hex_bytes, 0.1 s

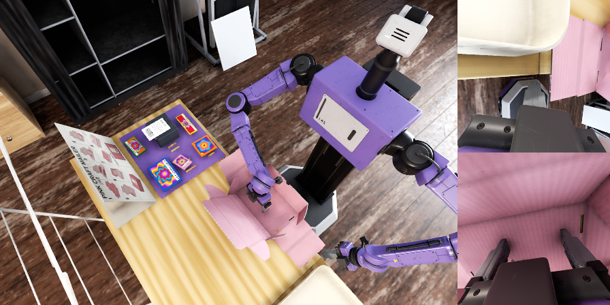R 146 1186 435, 0 100 0, -61 0 79, 94. L 423 1210 216, -55 81 21, -40 -47 78, 0. Base. Camera 2000, 2 87 50, 100 -2 0

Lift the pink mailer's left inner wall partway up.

800800800800800800000817871802800800800FFF800800800
